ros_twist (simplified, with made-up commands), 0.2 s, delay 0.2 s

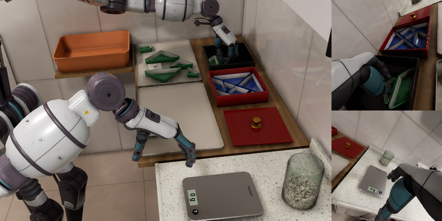R 597 -122 204, 0 0 -100, 97 26 0, 119, tips 21 -14 152, 30 130 154, 6 130 154. L 559 771 39, -5 2 -100, -95 31 5, 14, tips 21 -41 153, 34 -75 154, 9 -76 154. Base. Camera 899 -774 864, -32 75 -58, 93 36 -6

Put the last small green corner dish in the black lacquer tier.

right_twist: {linear: {x: 0.000, y: 0.000, z: 0.000}, angular: {x: 0.00, y: 0.00, z: 0.00}}
right_gripper: {position: 0.119}
right_thumb: {thumb_x: 0.000, thumb_y: 0.000, thumb_z: 0.000}
right_index: {index_x: 0.000, index_y: 0.000, index_z: 0.000}
right_middle: {middle_x: 0.000, middle_y: 0.000, middle_z: 0.000}
left_twist: {linear: {x: 0.001, y: 0.000, z: 0.053}, angular: {x: 0.00, y: 0.00, z: 0.00}}
left_gripper: {position: 0.015}
left_thumb: {thumb_x: 0.000, thumb_y: 0.000, thumb_z: 0.000}
left_index: {index_x: 0.000, index_y: 0.000, index_z: 0.000}
left_middle: {middle_x: 0.000, middle_y: 0.000, middle_z: 0.000}
cmd_vel: {linear: {x: 0.000, y: 0.000}, angular: {z: 0.00}}
